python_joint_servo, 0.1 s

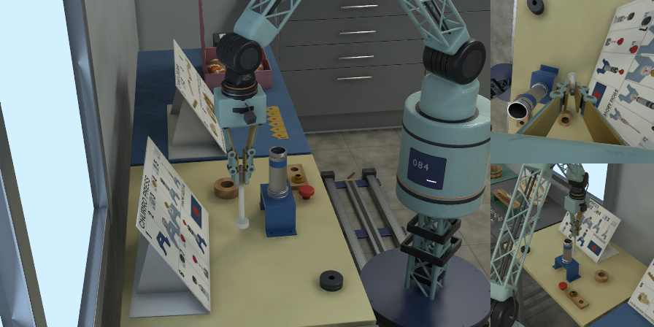R joints 17 37 98 0 45 112, 786 -231 1038, 0 -1 -100, 78 -63 1, 12. Torso joints 152. Base. Camera 2008 784 1993, -67 -55 -50, -63 78 -2
arm.servo_j([0.294, 0.637, 1.714, -0.006, 0.785, 1.962])
arm.gripper.move(0.012)
torso.move(0.152)
base.move(0.000, 0.000, 0.000)

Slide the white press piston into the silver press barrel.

arm.servo_j([0.291, 0.582, 1.675, -0.012, 0.885, 1.716])
arm.gripper.move(0.000)
